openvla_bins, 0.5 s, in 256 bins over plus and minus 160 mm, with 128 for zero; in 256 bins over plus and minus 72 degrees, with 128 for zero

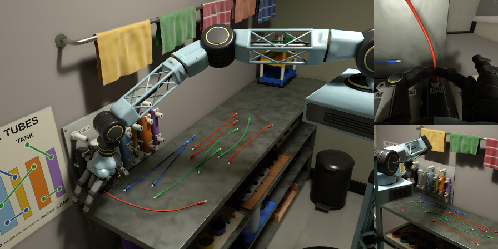R -304 245 1231, -19 86 48, -61 28 -74, 0, tips 0 -13 158, 30 95 176, 0 8 161, -30 95 176. Base. Camera 867, -4 -88 -46

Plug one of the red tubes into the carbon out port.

126 127 129 128 128 128 27 128 116 132 128 147 116 128 147 133 128 147 117 128 128 128
